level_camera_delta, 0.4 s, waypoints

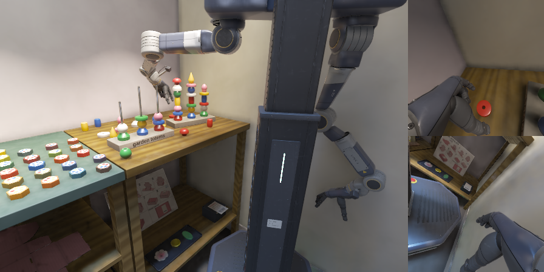R 579 626 799, 0 100 0, -62 0 78, 96, tips 15 -12 123, 21 106 124, 4 106 125, -13 107 122, -28 104 102. L -204 220 1309, 37 93 -3, -8 0 -100, 59, tips 15 3 124, 14 -97 126, 6 -44 74, -10 -41 66, -21 -39 60. Base. Camera 1172, 0 32 95, 100 -1 0

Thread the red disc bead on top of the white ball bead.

R500500500500500500500 L510570521500492500501t500501500i500500500m500500500r500500500l500500500 B500500500
